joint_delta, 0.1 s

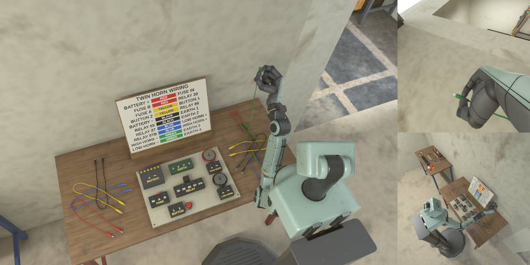R joints 27 18 132 32 -41 82, 637 -154 587, 76 52 38, 52 -84 11, 0, tips 22 42 129, 25 64 131, 8 54 75, -14 52 67. Torso joints 673. Base. Camera -202 447 1574, 52 -21 -83, -34 -94 3

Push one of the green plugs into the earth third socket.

R499550519463441550501t501505498i501495497m500500500r500500500
